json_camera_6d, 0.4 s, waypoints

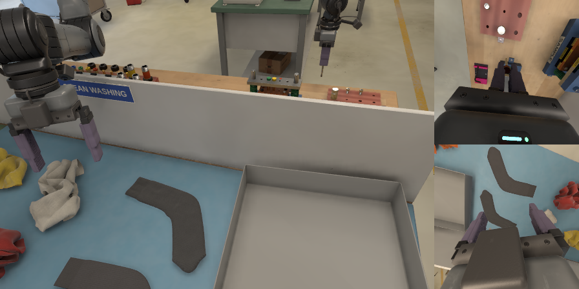R -267 23 526, 13 88 46, -98 18 -6, 94. L 397 -311 1093, 9 75 66, -34 65 -69, 14. Base. Camera 727, -9 -74 -66
{"right": {"position": [-0.267, 0.023, 0.526], "rotation": [0.133, 0.447, -0.884, -0.983, 0.176, -0.059], "gripper": 0.094}, "left": {"position": [0.397, -0.311, 1.093], "rotation": [0.937, 0.159, -0.310, -0.337, 0.645, -0.686], "gripper": 0.014}, "base": [0.000, 0.000, 0.000]}

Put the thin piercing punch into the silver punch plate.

{"right": {"position": [-0.267, 0.023, 0.526], "rotation": [0.133, 0.447, -0.884, -0.983, 0.176, -0.059], "gripper": 0.094}, "left": {"position": [0.264, -0.343, 1.085], "rotation": [0.937, 0.162, -0.309, -0.337, 0.643, -0.687], "gripper": 0.000}, "base": [0.000, 0.000, 0.000]}
